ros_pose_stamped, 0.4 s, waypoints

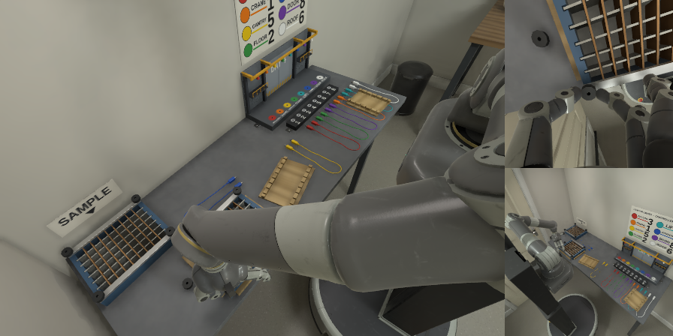R 376 476 871, 0 1 -100, -39 -92 -1, 22, tips 0 -24 176, 30 95 176, 0 22 178, -30 94 176. Base. Camera 165 565 1556, 43 -47 -77, -79 -61 -7
pose: {position: {x: 0.3755, y: 0.4762, z: 0.8707}, orientation: {x: -0.980, y: 0.199, z: 0.000, w: 0.003}}
gripper: {position: 0.0223}
thumb: {thumb_x: 0.0000, thumb_y: -0.0239, thumb_z: 0.1759}
index: {index_x: 0.0303, index_y: 0.0948, index_z: 0.1760}
middle: {middle_x: 0.0000, middle_y: 0.0217, middle_z: 0.1776}
ring: {ring_x: -0.0303, ring_y: 0.0943, ring_z: 0.1762}
base: {forward: 0.0000, left: 0.0000, turn_left: 0.000}

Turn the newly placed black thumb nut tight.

pose: {position: {x: 0.3758, y: 0.4752, z: 0.8703}, orientation: {x: -0.991, y: -0.133, z: -0.002, w: 0.001}}
gripper: {position: 0.0289}
thumb: {thumb_x: 0.0000, thumb_y: -0.0269, thumb_z: 0.1758}
index: {index_x: 0.0303, index_y: 0.0954, index_z: 0.1760}
middle: {middle_x: 0.0000, middle_y: 0.0247, middle_z: 0.1776}
ring: {ring_x: -0.0303, ring_y: 0.0942, ring_z: 0.1760}
base: {forward: -0.0003, left: 0.0000, turn_left: 0.001}
